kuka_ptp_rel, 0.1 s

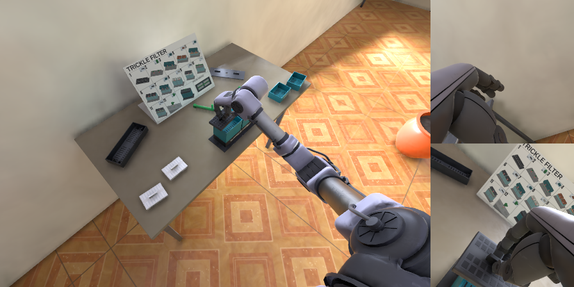R joints 18 36 98 38 -76 0, 558 -454 956, 2 0 -100, 100 10 2, 0, tips 14 41 124, 21 55 125, 5 55 125, -12 42 56, -28 40 51. L joints 9 26 129 0 -86 23, 502 408 1070, 29 21 -93, -91 -25 -34, 96, tips 15 12 123, 26 -105 124, 5 -106 125, -16 -106 122, -40 -102 103. Torso joints 477. Base. Head -46 57. Camera 208 -50 1577, 38 -39 -84, -72 -70 0

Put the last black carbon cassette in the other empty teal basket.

R: PTP_REL {A1 -0.48, A2 0.96, A3 -1.23, A4 1.15, A5 1.49, A6 -0.76}
